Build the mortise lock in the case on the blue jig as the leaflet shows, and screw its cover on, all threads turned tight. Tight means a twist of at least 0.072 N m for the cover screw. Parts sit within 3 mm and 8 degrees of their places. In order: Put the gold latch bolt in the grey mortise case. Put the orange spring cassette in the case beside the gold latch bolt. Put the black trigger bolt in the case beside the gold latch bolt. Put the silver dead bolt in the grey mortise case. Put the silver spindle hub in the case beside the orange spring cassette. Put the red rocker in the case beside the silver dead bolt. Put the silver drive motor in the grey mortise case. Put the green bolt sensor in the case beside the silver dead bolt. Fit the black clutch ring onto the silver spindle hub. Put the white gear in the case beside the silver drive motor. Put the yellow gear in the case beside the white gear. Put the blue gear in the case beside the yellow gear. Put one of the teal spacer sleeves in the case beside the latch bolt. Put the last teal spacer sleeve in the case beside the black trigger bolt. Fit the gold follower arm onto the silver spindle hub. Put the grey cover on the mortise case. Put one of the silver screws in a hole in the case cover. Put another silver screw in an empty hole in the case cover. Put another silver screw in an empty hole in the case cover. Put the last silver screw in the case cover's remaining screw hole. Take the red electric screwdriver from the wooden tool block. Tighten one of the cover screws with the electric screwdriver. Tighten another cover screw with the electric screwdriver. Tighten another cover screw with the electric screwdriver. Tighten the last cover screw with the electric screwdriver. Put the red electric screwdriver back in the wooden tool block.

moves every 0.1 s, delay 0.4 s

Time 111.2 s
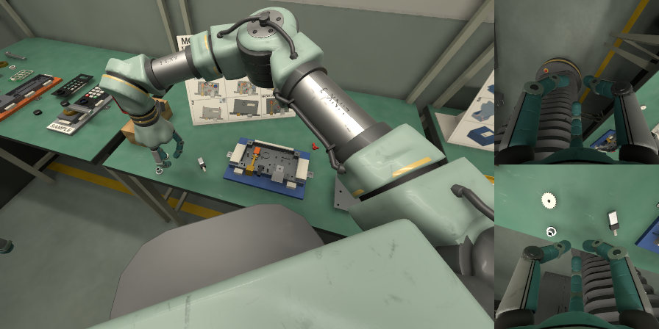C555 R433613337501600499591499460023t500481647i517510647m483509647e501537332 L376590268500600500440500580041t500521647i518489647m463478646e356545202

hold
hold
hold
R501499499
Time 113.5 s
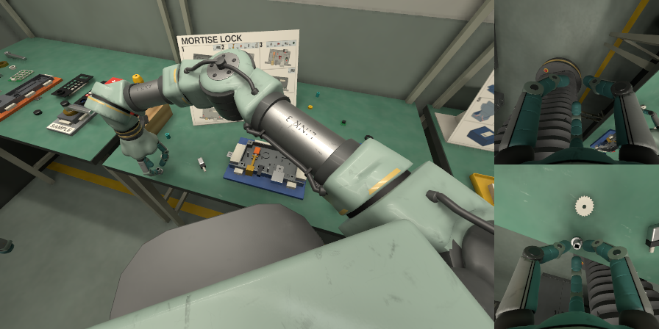C555 R424623337500600500593500463023t500481647i517510647m483509647e492546326 L376590268500600500440500580041t500521647i518489647m463478646e356545202

hold
hold
hold
Rt500506500i495497500m504498500
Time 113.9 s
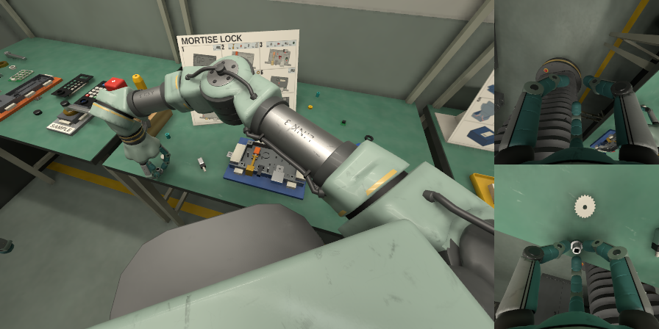C555 R424627337500600500593500463023t500481647i517510647m483509647e491548326 L376590268500600500440500580041t500521647i518489647m463478646e356545202

hold
Rt500506500i494497499m505498500
Rt500506500i494496499m505498500
Rt500504500i499499500m505497500
Rt500504497i495497497m504497497
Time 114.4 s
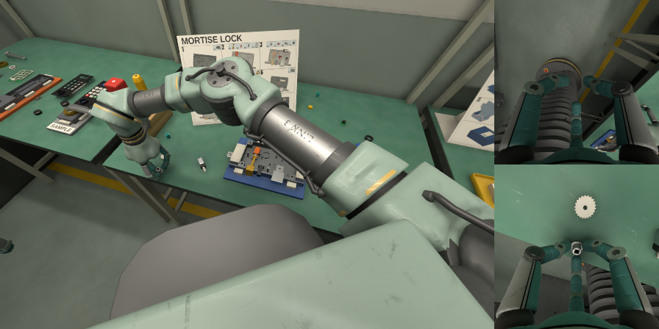C555 R424627337500600500593500463018t500484647i515509647m485509647e491548326 L376590268500600500440500580041t500521647i518489647m463478646e356545202

Rt500507495i490494494m509494494
Rt500509495i488493493m511494493
Rt500507497i491494495m508495495
hold
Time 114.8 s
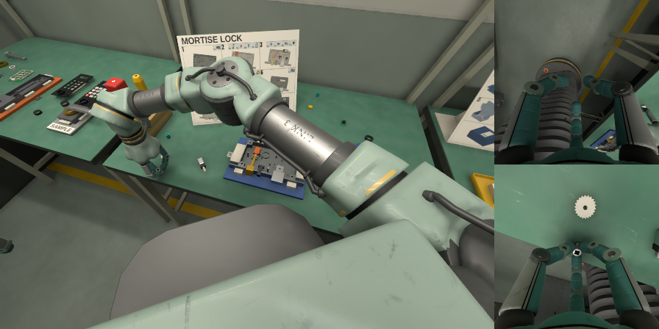C555 R424627337500600500593500463011t500488648i512507648m488507648e491548326 L376590268500600500440500580041t500521647i518489647m463478646e356545202

hold
R502492499i491495495m508496496
R504485499
R513469501499501501500
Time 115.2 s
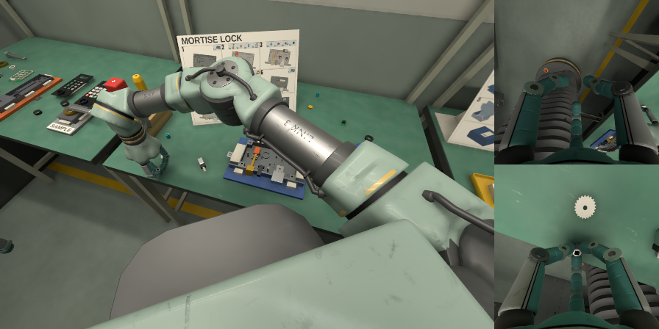C555 R424627337500600500593500463010t500488647i511506647m488507646e491548326 L376590268500600500440500580041t500521647i518489647m463478646e356545202

R527457504498502502500
R548459508497503504500
R567468511496504505500
R581482513496505505500
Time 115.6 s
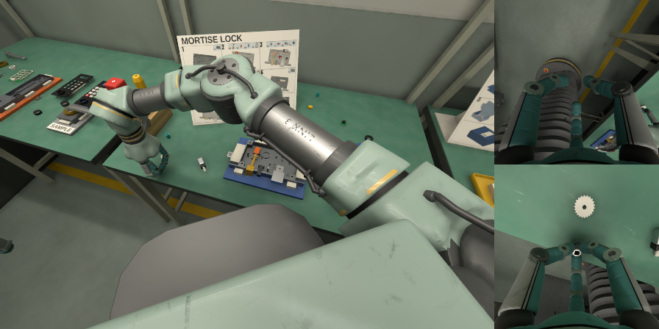C555 R425624337500600500593500463010t500488647i511507647m488507646e493546327 L376590268500600500440500580041t500521647i518489647m463478646e356545202

R587491514496506505500t500508496i489494494m510495495
R590496514496506505500t500509495i488493493m511494494
R590498514496505505500t500510495m512493494
R590498514496505505500
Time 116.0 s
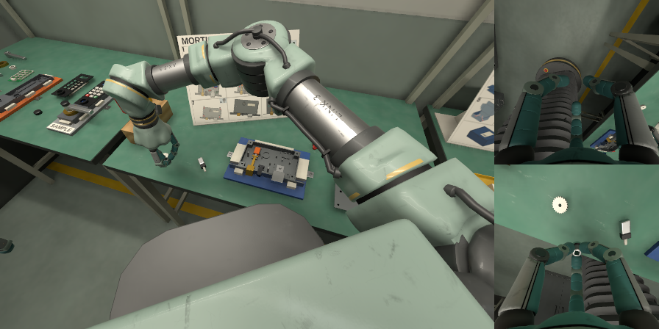C555 R437614339496600498592502460010t500488647i511507647m488507646e505538334 L376590268500600500440500580041t500521647i518489647m463478646e356545203

R590498514496505505500
R590499514496505505500m512493493
R590499514496505505500
R590500514496505505500
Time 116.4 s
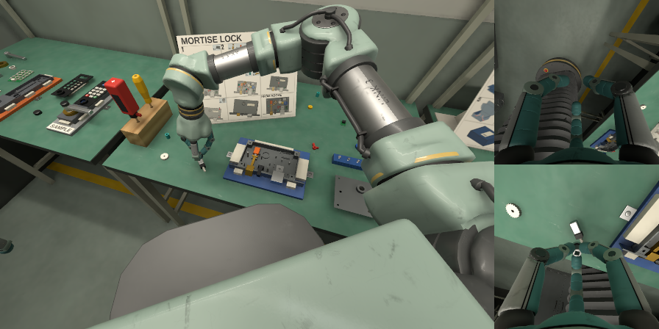C555 R466613345490599494589506454009t500489646i511507647m488507646e540536345 L375590268500600500440500580041t500521647i518489647m463478646e356545202

R587503514497505505500
R576511512498504504500
R561518509
R540520505499502501500
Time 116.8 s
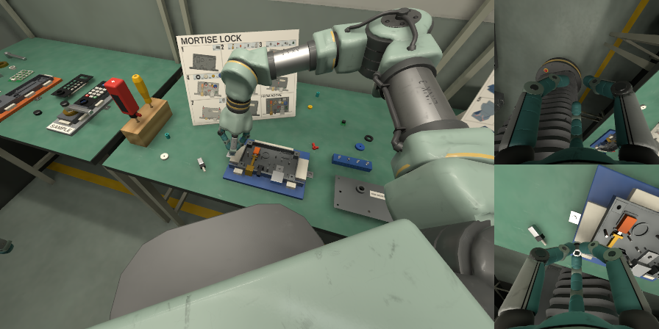C555 R492613349484598491586509449009t500489646i511507647m488507646e568537343 L375590268500600500440500580041t500521647i518489647m463478646e355545202

R522516503
R509510501
hold
R501501499
